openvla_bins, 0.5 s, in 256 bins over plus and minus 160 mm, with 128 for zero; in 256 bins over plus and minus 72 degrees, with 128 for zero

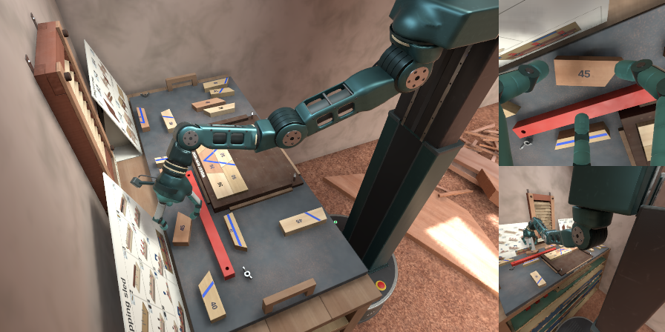R -207 134 912, -9 73 68, 49 -56 67, 77, tips 0 -47 153, 41 23 153, -41 23 153. Base. Camera 872, 1 -69 -72

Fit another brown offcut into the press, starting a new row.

128 145 145 128 128 128 134 128 128 128 128 128 128 128 128 128 128 128 128
